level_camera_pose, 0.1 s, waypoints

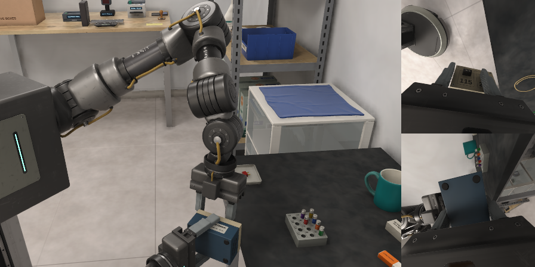R 25 553 594, 70 1 72, -1 100 0, 70. L 29 551 634, -8 99 -13, 88 1 -47, 59. Camera 665, 0 46 89, 100 0 0
R506638398570501572499600500070 L507638408492599487588501453059

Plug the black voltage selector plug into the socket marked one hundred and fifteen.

R506638399570500571500600500060 L508635409492599487589501454099
